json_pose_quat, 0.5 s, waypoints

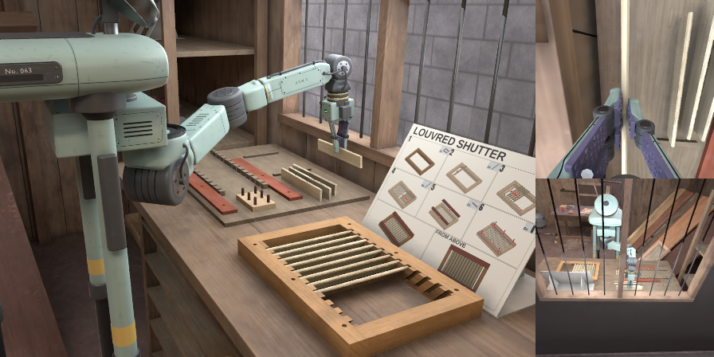R 858 231 125, 8 0 -100, -100 -1 -8, 6. Base. Camera -44 -1040 541, 43 84 -32, 89 -46 1
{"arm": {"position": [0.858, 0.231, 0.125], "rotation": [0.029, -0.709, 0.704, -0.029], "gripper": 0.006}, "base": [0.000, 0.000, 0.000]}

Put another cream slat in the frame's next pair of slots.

{"arm": {"rotation": [0.031, -0.709, 0.704, -0.029], "gripper": 0.000}, "base": [-0.004, -0.031, -0.002]}
